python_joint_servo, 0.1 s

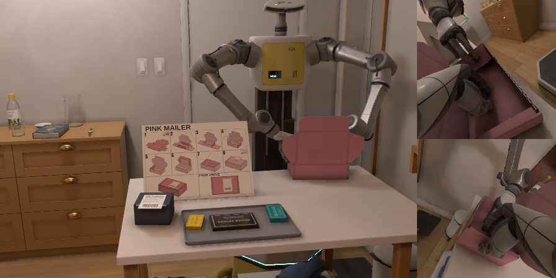R joints 75 47 -116 100 26 6 43, 557 -50 63, 2 19 -98, 13 97 19, 30, tips 15 26 134, 26 71 135, 7 74 135, -11 45 64. L joints 78 38 -125 77 -4 27 67, 589 84 17, -1 -1 -100, 9 100 -1, 15, tips 17 -38 132, 25 -69 134, 6 -69 134, -11 -44 70. Torso joints 805. Base. Camera 2360 -525 633, -97 6 -25, 6 100 -2
right.servo_j([1.303, 0.823, -2.030, 1.749, 0.456, 0.110, 0.746])
right.gripper.move(0.030)
right.move_thumb(0.015, 0.026, 0.134)
right.move_index(0.026, 0.071, 0.135)
right.move_middle(0.007, 0.074, 0.135)
right.move_ring(-0.011, 0.045, 0.064)
left.servo_j([1.355, 0.671, -2.179, 1.343, -0.063, 0.464, 1.175])
left.gripper.move(0.015)
left.move_thumb(0.017, -0.038, 0.132)
left.move_index(0.025, -0.069, 0.134)
left.move_middle(0.006, -0.069, 0.134)
left.move_ring(-0.011, -0.044, 0.070)
torso.move(0.805)
base.move(0.000, 0.000, 0.000)

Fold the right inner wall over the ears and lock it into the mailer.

right.servo_j([1.342, 0.798, -2.069, 1.750, 0.466, 0.080, 0.769])
right.gripper.move(0.031)
right.move_thumb(0.013, 0.027, 0.134)
right.move_index(0.026, 0.072, 0.135)
right.move_ring(-0.011, 0.044, 0.067)
left.servo_j([1.341, 0.662, -2.185, 1.324, -0.065, 0.461, 1.168])
left.gripper.move(0.025)
left.move_thumb(0.015, -0.030, 0.134)
left.move_index(0.025, -0.070, 0.135)
left.move_middle(0.006, -0.071, 0.135)
left.move_ring(-0.010, -0.044, 0.070)
torso.move(0.804)
